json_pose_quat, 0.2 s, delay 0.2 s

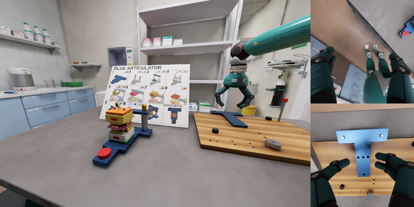R 473 -549 74, 0 0 -100, -63 -78 0, 56, tips 0 -37 135, 12 36 136, -12 36 137. L 398 227 232, 0 0 -100, 0 -100 0, 126, tips 0 75 145, 12 -74 147, -12 -74 147. Base. Head -24 14. Camera 193 -38 205, 88 -39 -25, -41 -91 0
{"right": {"position": [0.473, -0.549, 0.074], "rotation": [0.000, 0.943, -0.332, 0.001], "gripper": 0.056, "thumb": [0.000, -0.037, 0.135], "index": [0.012, 0.036, 0.136], "middle": [-0.012, 0.036, 0.137]}, "left": {"position": [0.398, 0.227, 0.232], "rotation": [0.001, 1.000, 0.001, -0.001], "gripper": 0.126, "thumb": [0.000, 0.075, 0.145], "index": [0.012, -0.074, 0.147], "middle": [-0.012, -0.074, 0.147]}, "base": [0.000, 0.000, 0.000], "head": [-0.419, 0.250]}

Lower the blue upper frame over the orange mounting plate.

{"right": {"position": [0.473, -0.553, 0.049], "gripper": 0.057, "thumb": [0.000, -0.038, 0.136], "index": [0.012, 0.037, 0.136], "middle": [-0.012, 0.037, 0.137]}}
